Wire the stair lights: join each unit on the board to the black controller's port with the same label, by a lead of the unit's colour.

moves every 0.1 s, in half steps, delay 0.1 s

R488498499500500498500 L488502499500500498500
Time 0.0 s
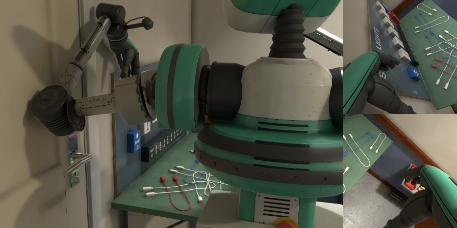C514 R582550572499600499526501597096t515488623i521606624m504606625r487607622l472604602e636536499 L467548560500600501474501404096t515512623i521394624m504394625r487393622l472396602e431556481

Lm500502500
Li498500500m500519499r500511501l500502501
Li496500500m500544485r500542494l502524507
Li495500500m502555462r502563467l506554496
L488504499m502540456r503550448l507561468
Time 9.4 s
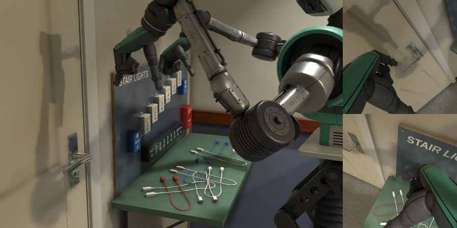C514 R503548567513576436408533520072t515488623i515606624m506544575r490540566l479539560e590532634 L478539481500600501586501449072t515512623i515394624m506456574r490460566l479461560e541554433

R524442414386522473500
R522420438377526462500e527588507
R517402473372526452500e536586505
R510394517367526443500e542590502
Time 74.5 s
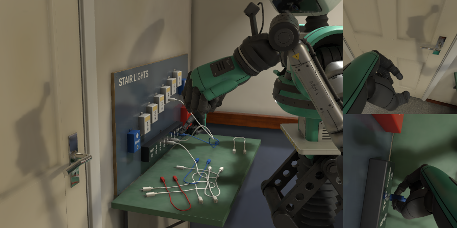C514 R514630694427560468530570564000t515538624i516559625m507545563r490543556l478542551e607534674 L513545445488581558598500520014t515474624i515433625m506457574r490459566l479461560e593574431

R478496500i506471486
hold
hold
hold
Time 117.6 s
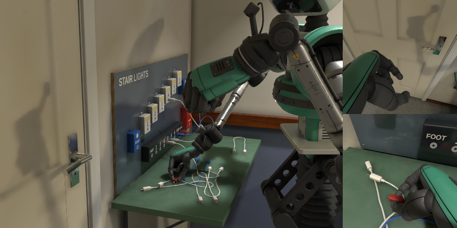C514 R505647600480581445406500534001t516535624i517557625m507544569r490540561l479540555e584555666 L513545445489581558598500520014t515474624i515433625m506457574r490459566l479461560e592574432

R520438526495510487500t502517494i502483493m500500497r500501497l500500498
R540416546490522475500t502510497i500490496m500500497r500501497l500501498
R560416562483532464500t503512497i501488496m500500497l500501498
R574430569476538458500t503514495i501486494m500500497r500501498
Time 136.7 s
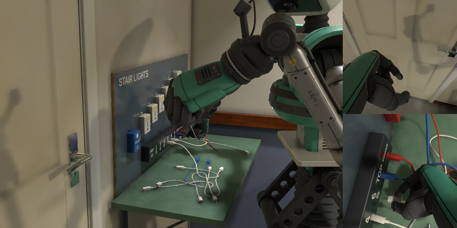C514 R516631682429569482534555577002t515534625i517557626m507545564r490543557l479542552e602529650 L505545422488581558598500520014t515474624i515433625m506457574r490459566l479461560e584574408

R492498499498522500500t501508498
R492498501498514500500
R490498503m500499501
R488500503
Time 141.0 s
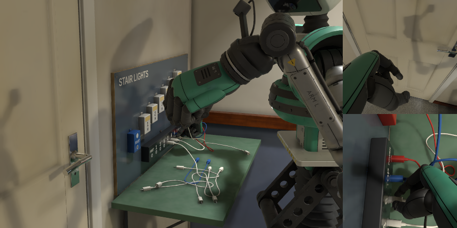C514 R510630684428569491544555571000t514535625i517557626m507545564r490543557l478542551e599532650 L504545422489581558598500520014t515474624i515433625m506457574r490459566l479461560e584574408

R510494501t501491500i498511499m500499505r500498505l500498505
R512486503t501491500i499512500m499500502
R516478504t500496500i499505500m499500502r500500502l500500502
R528456505500498500500i500501500
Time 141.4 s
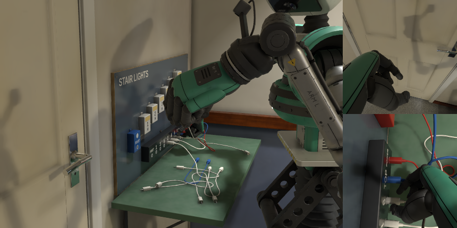C514 R512628684429569492545555571015t515526625i515568625m506543570r490540562l478539557e601530650 L505545422489581558598500520014t515474624i515433625m506457574r490459566l479461560e584574408

R543434508500496500500m500500502r500500502
R549422511502492498500m500500502r500500502l501500502
R553422511504486498500i500499500m500500502
R555426509506480499500m500501502
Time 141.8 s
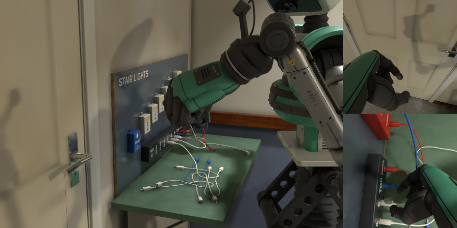C514 R521615685430570489542553573015t515526624i515568625m506543573r490540565l479539559e612518648 L505545422489581558598500520014t515474624i515433625m506457574r490459566l479461560e584574408

R560432506508474499500e563446472
R564442500510470497500e561450468
R565454496512470497500
R555468493510474499500
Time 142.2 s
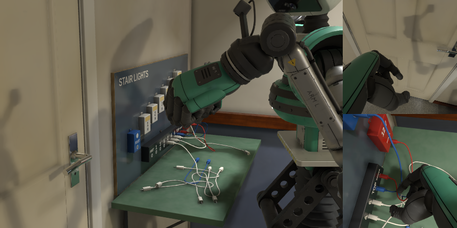C514 R534601686434572481528547583015t515526624i515568625m506544574r490540566l479539560e625507641 L504545422489581558598500520014t515474624i515433625m506457574r490459566l479461560e584574408

R543478492508480499500
R522488496
R508496499502496500500
hold
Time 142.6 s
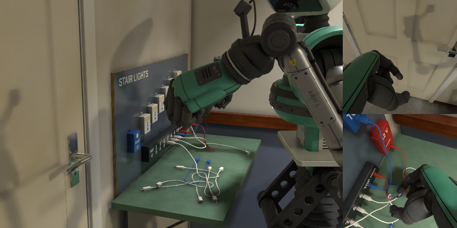C514 R542597684437574477519543588015t515526624i515568625m506544574r490540566l479539560e629503637 L505545422488581558598500520014t515474624i515433625m506457574r490459566l479461560e584574408

hold
R502498474494490501500
R507498442488478501500
R507500408484468500500
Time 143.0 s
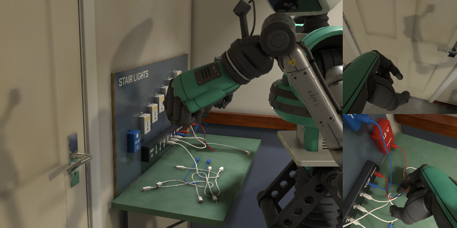C514 R542597680437573472513546588015t515526624i515568625m506544574r490540566l479539560e631502636 L504545422489581558598500520014t515474624i515433625m506457574r490459566l479461560e584574408

R503504384482460500500
R490514370482458498500e527526495
R476526371484460498500
R457540377490468499500
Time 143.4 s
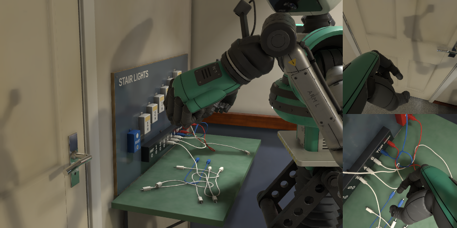C514 R542598655449568447490556582015t515526624i515568625m506544574r490540566l479539560e635506635 L505545422488581558598500520014t515474624i515433625m506457574r490459566l479461560e584574408

R445550386498474500500
R436556393504480500500e427532545
R429558403508482503500e431566546
R421558406515478507500e425582545
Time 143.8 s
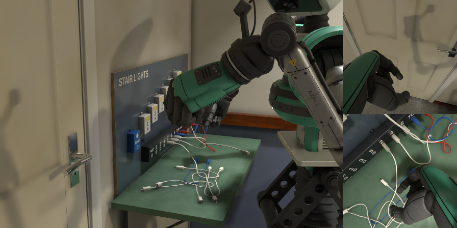C514 R530609631459567439475557579015t515526624i515568625m506544574r490540566l479539560e622513644 L504545422489581558598500520014t515474624i515433625m506457574r490459566l479461560e584574408

R416556408523470510500e412588538
R412548411531458517500
R412544415534450521500
R417538422536444527500
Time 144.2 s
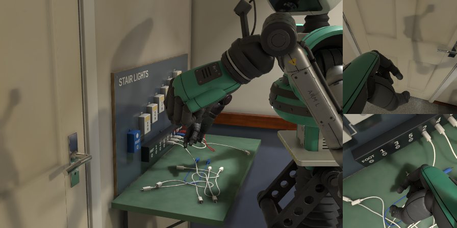C514 R512621612468575441450539577015t515526624i515568625m506544574r490540566l479539560e602531650 L505545422488581558598500520014t515474624i515433625m506457574r490459566l479461560e584574408

R424536430535442531500
R435542442529448533500
R446548453523454530500
R467550471514468521500
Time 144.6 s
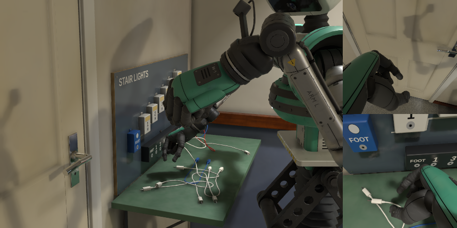C514 R498629599473581447420513559015t515526624i515568625m506544574r490540566l479539560e589540649 L504545422489581558598500520014t515474624i515433625m506457574r490459566l479461560e584574408

R485548487507486511500
R496532500504496504500
hold
hold
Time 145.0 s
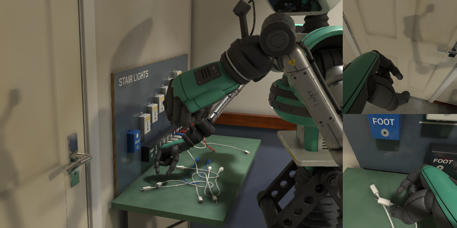C514 R493638595473581449412500547015t515526624i515568625m506544574r490540566l479539560e583548647 L504545422489581558598500520014t515474624i515433625m506457574r490459566l479461560e584574408

R502500502
R500500500t500503500i500499500
R495506489
R488512477t501512497i501489497m500500498r500500499l500500499
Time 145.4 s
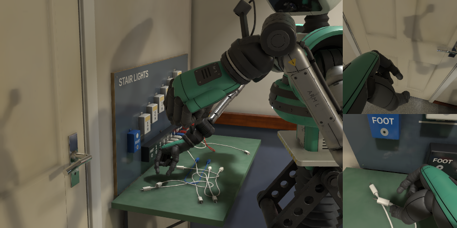C514 R493638595473582449412500547013t515527625i515568625m506544574r490540566l479539560e583549647 L505545422489581558598500520014t515474624i515433625m506457574r490459566l479461560e584574408

R483518470500502500500t500502500i500497500m500499500r499500500l500499500
R481520466t500507498i500494499m500500499l500500499
R485524470t499496501i499504501m500500501r500500501l500500501
R490526477t500503499i500497499l500501500
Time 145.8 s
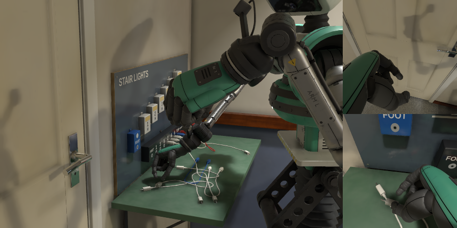C514 R489642588473581449412500547003t515534623i516561624m506543573r490540566l479539559e577554644 L504545422489581558598500520014t515474624i515433625m506457574r490459566l479461560e584574408

R495522487t501512496i502488496m500500498r500500497l500500498
R498516496t500499500i500501500m500500501r500500499l501500500
R498510502t500493502i499505502m500500501r500500501l500499501
Rt499492502i498506502r500500502l500500501e494498499
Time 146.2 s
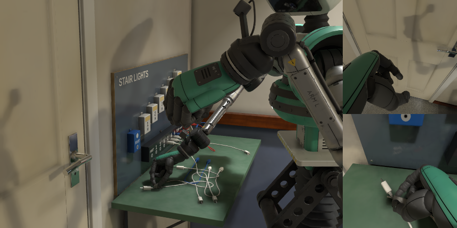C514 R488646586472581449412500548002t516535623i516561624m506543573r490540565l479539559e576557642 L505545422489581558598500520014t515474624i515433625m506457574r490459566l479461560e584574408

R502502502t500499501i500501501
R503498506t500499500i500500501
R505500511i500499500
R505500511
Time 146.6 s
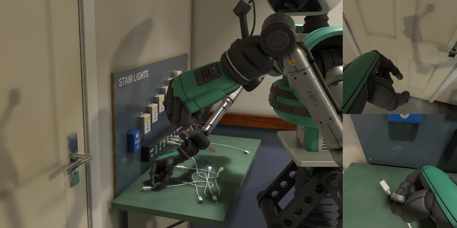C514 R489647587473581449412500548008t516531624i515564626m506543574r490540566l478539559e576556642 L504545422489581558598500520014t515474624i515433625m506457574r490459566l479461560e584574408

R503502506i500500499
R502504502
hold
Rt499500500
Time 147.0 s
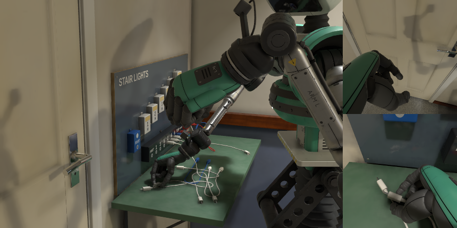C514 R489647588472581449412500548008t516530624i516563625m506544574r490540566l478539559e576556643 L505545422488581558598500520014t515474624i515433625m506457574r490459566l479461560e584574408

Rt499502500i500498500
Rt500508498i501493498m500500498r500500498l501500498
R500504500t500514496i502487496m500500497r500500497
Rt500513496i502488496m500500497r500500497l501500497
R500504500t499508498i501493498m500500497r500500497
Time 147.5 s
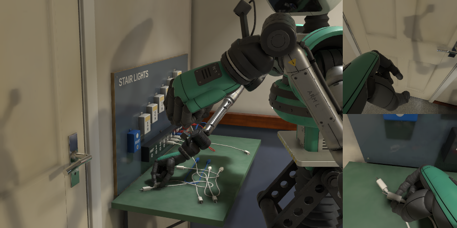C514 R489647588473581449412500548001t517535623i516558624m506544572r490540563l479539557e576556642 L505545422489581558598500520014t515474624i515433625m506457574r490459566l479461560e584574408

Rt499509497i501492497m500500497r500500497l501500498
R500502500t499510497i501491497m500500497r500500497l500500498
Rm500500497r500500497l500500498
Rm500500497l500500498
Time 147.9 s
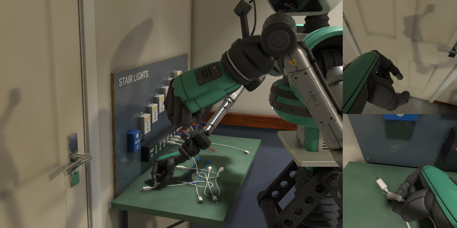C514 R489647588473581449412500548001t517535623i516558624m507544568r490540560l479539554e576556642 L505545422488581558598500520014t515474624i515433625m506457574r490459566l479461560e584574408

Rm500500497r500501497l500501498
hold
Rm500500497l500501498
hold
Rm500501498r500501499l500501499
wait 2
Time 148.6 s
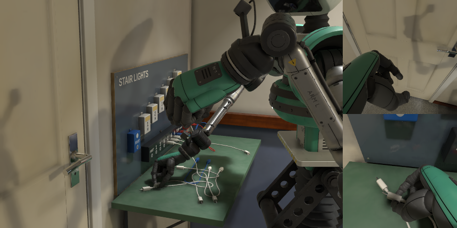C514 R489647588472581449412500548001t517535623i516558624m507545563r490541557l478541551e576556642 L505545422488581558598500520014t515474624i515433625m506457574r490459566l479461560e584574408

R500488502r499501499
R501472506498504500500
R506452517491522493500t500506499i501494499r499502499
R511442527484542482500t500502500i500498500r500501500
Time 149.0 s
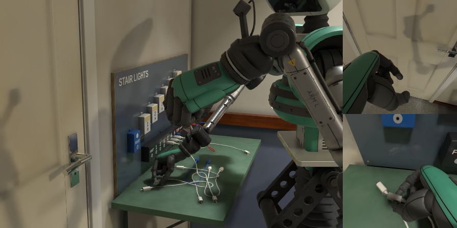C514 R490642590471581449415503553002t516535623i516559624m507545563r490542556l478541551e578553644 L504545422489581558598500520014t515474624i515433625m506457574r490459566l479461560e584574408

R517452532478552478500t500503499i500497499m500500501r500500501
R517470532476556480500t500505498i501495498
R515484530473560483500t500506498i501493498
R513492527471560485500t500507498i501492498r500501499
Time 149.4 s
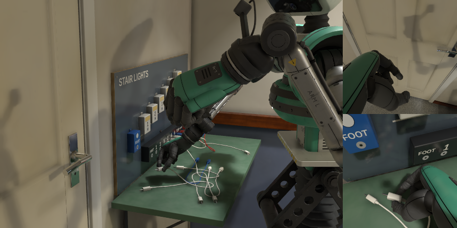C514 R493634596460576449445525580002t515535623i516559624m507545564r490542557l478542551e582548647 L505545422488581558598500520014t515474624i515433625m506457574r490459566l479461560e584574408

R513496527469560489500t501509498i501491497m500500499e504488504
R515498528469558491500t501507498i501492497e502490502
R512498521476546496500t501506499i501494498e506496503
R509502513482532498500t501504499i501495499e514512499
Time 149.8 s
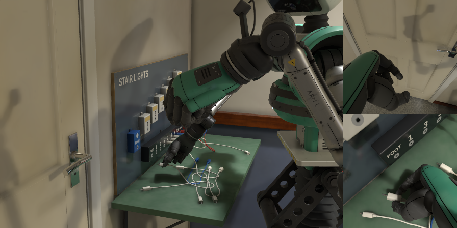C514 R495633602444568453482545587002t515535623i516559624m507545563r490543556l478541551e583546647 L505545422489581558598500520014t515474624i515433625m506457574r490459566l479461560e584574408

R505502509486524499500t501502499i501498499m500500501e526526498
R507502511488522499500i500497499r500499501e535536495
R507500511488524501500t500504499i500495499m500500502l501500501e541544492
R507498511486528503500e548552486
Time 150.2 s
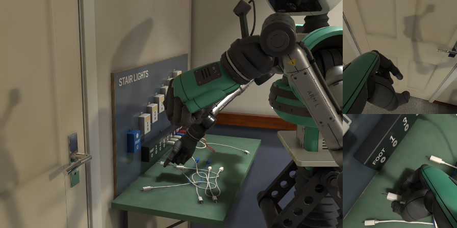C514 R496634604436564457498554584002t515535623i516559625m507545564r490542557l478541551e590553646 L504545422489581558598500520014t515474624i515433625m506457574r490459566l479461560e584574408

R507500513484530502500r500500501e554558481
R508500517484530504500t501505499e557560475
R508498519481534506500e562566466
R512496523475544508500e576584443
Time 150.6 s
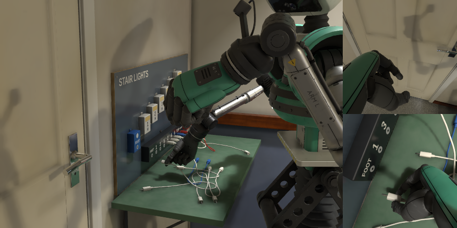C514 R498634607427558464512563577002t515535624i516559625m507545565r490542558l479541552e598562643 L505545422489581558598500520014t515474624i515433625m506457574r490459566l479461560e584574408

R515492532469554511500e586590422
R522482544464554515500t501506498i501494498e588576416
R523472556464538515500t501508498i501492498m500500499r500500499e577544433
R516458566473498507500t501509497i502491497l500500499e554498481
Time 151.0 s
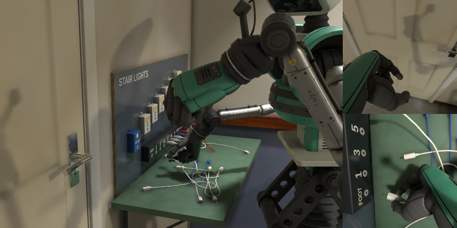C514 R502630617412544481530582549002t516535624i516559625m507545564r490542558l479541552e619581625 L505545422489581558598500520014t515474624i515433625m506457574r490459566l479461560e584574408

R502456566482464500500t501510497i502489496e521458530
R483490555490456499500t501511497i502488496m500500499r500501499
R468526541494466499500
R471538525498482500500
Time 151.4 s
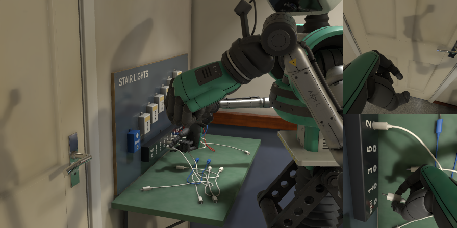C514 R501628627420540456518587546001t516536624i516559625m507545563r490543556l478541551e618574632 L505545422488581558598500520014t515474624i515433625m506457574r490459566l479461560e584574408

R481530510t501512496i502488496
R494516501t501511496
Rt501507498i501493498
Rt500504499i500495498
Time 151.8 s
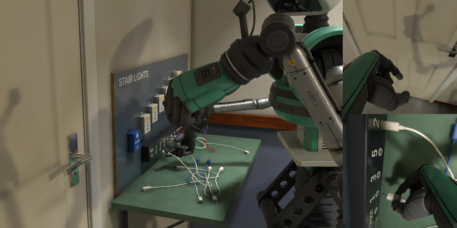C514 R498632629421540454517587547001t516536624i516559625m507545563r490543556l478541551e615575632 L505545422489581558598500520014t515474624i515433625m506457574r490459566l479461560e584574408

Rt501504499m500500501r500499500l500500501
R498500500500502496500r500499501
R492498497497502490500m500500502
R488496495494504483500
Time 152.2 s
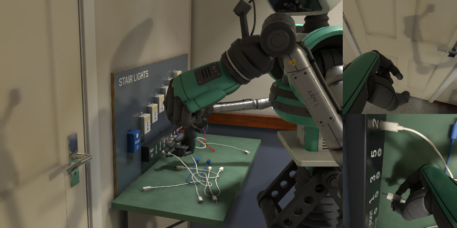C514 R498632629422542454520587546002t516535624i516559625m507545564r490542557l478541552e613575633 L505545422489581558598500520014t515474624i515433625m506457574r490459566l479461560e584574408

R489496493492504479500
R488498495494504479500
R488498499
R488500503
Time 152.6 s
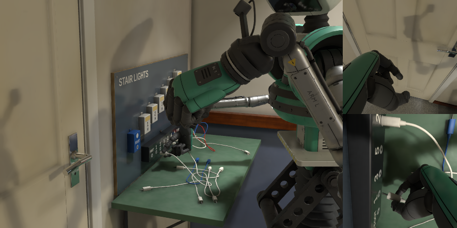C514 R495632628427550454532585541002t516535624i516559625m507545565r490542557l478541552e606574634 L504545422489581558598500520014t515474624i515433625m506457574r490459566l479461560e584574408

R490500503
R494498503
R497494508t501506498i501493498
R499494510t501507498i501492498m500500499
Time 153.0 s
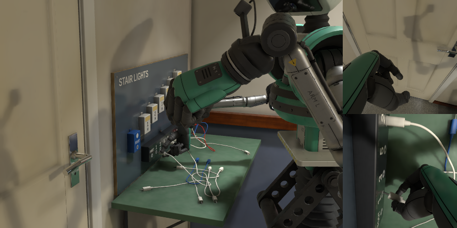C514 R494631628427550454532585541002t515535624i516559625m507545565r490542557l478541552e605575635 L505545422488581558598500520014t515474624i515433625m506457574r490459566l479461560e584574408

R501494510t501505499i501495499
R501494508
Rm499500501
hold
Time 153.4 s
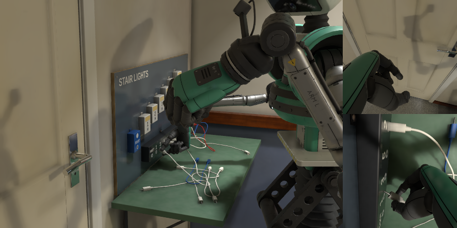C514 R494630630427550454532585541002t516535624i516560625m507545564r490542557l478541552e605574635 L505545422489581558598500520014t515474624i515433625m506457574r490459566l479461560e584574408

R500500500i501493498
hold
hold
hold
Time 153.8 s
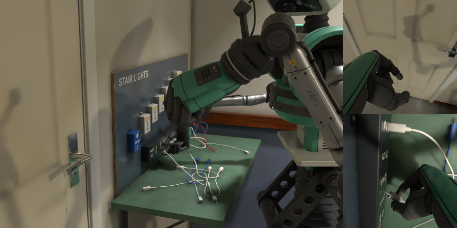C514 R494630630427550454532585541002t516535624i516559625m506545565r490542557l478541552e605574635 L505545422489581558598500520014t515474624i515433625m506457574r490459566l479461560e584574408

hold
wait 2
R504500498
R510500497
R512500497e510492505
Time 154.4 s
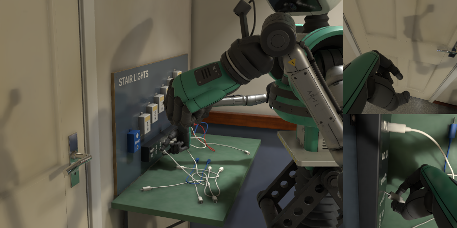C514 R495630630427550454532585541002t516535624i516559625m506545565r490542557l478541552e606574635 L504545422489581558598500520014t515474624i515433625m506457574r490459566l479461560e584574408

R510500497
R508498497
hold
R502500498
